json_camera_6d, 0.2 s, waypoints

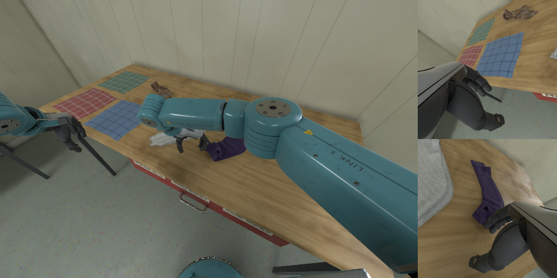R -67 34 568, -10 69 72, 94 -17 30, 60, tips 15 10 124, 21 84 126, 4 84 125. L -415 7 481, 0 67 74, 38 68 -62, 50, tips 15 -14 124, 21 -79 125, 4 -79 125. Base. Head -5 48. Camera 1315, 0 -67 -74
{"right": {"position": [-0.067, 0.034, 0.568], "rotation": [-0.329, -0.703, 0.631, 0.939, -0.175, 0.295], "gripper": 0.060, "thumb": [0.015, 0.010, 0.124], "index": [0.021, 0.084, 0.126], "middle": [0.004, 0.084, 0.125]}, "left": {"position": [-0.415, 0.007, 0.481], "rotation": [0.925, -0.284, 0.254, 0.381, 0.684, -0.622], "gripper": 0.050, "thumb": [0.015, -0.014, 0.124], "index": [0.021, -0.079, 0.125], "middle": [0.004, -0.079, 0.125]}, "base": [0.000, 0.000, 0.000], "head": [-0.087, 0.839]}

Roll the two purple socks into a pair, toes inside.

{"right": {"position": [-0.067, 0.041, 0.576], "rotation": [-0.329, -0.703, 0.631, 0.942, -0.194, 0.275], "gripper": 0.060, "thumb": [0.015, 0.009, 0.124], "index": [0.021, 0.084, 0.126], "middle": [0.004, 0.085, 0.125]}, "left": {"position": [-0.415, 0.007, 0.480], "rotation": [0.925, -0.285, 0.253, 0.381, 0.684, -0.622], "gripper": 0.050, "thumb": [0.015, -0.014, 0.124], "index": [0.021, -0.079, 0.125], "middle": [0.004, -0.079, 0.125]}, "base": [0.000, 0.000, 0.000], "head": [-0.086, 0.839]}
